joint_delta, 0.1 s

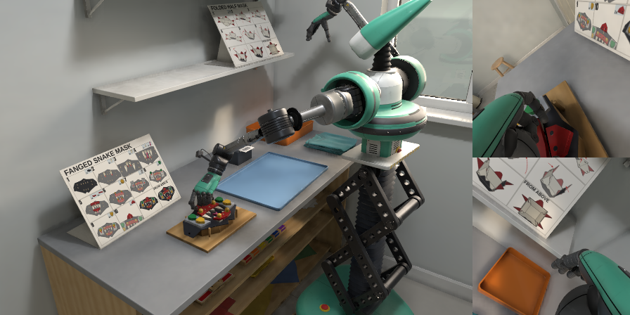R joints 106 53 -53 80 -104 104 -164, 509 -333 569, 0 0 -100, 99 10 0, 96, tips 15 -12 123, 21 106 124, 4 106 125, -13 107 122, -28 104 102. L joints 76 80 -106 91 48 -77 128, 375 589 61, 2 6 -100, 16 -99 -6, 30, tips 15 -17 108, 17 -78 108, 6 -44 63, -10 -43 56, -22 -42 51. Torso joints 351. Base. Camera -637 1414 827, 65 -65 -40, -71 -70 -2

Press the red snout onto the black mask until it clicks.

R500499500499500500500500 L503501503502501495497501t501501499i499500500m500500506r500502504l501503505 B500500500
